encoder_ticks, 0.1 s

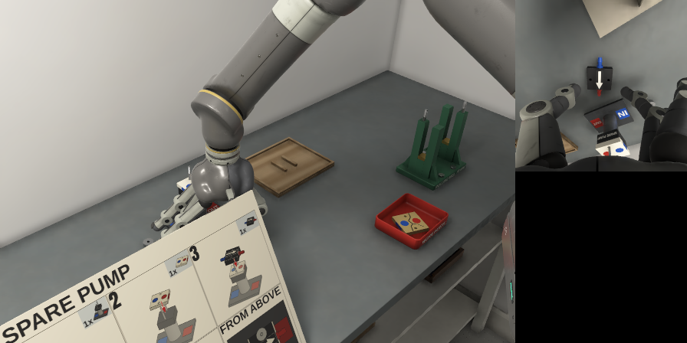R joints 11 48 0 96 -10 41 -51, 630 -114 78, 1 0 -100, 87 49 1, 72, tips 0 -49 176, 30 125 157, 0 46 178, -30 122 159. Torso joints 833. Base. Camera 346 670 803, 22 -79 -57, -96 -29 3
2172,2595,2043,3137,1930,2519,1465,72,0,-49,176,30,125,157,0,46,178,-30,122,159,833,0,0,2048

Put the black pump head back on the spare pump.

2177,2598,2047,3136,1927,2523,1451,72,0,-49,176,30,124,157,0,47,178,-30,125,156,833,0,0,2048
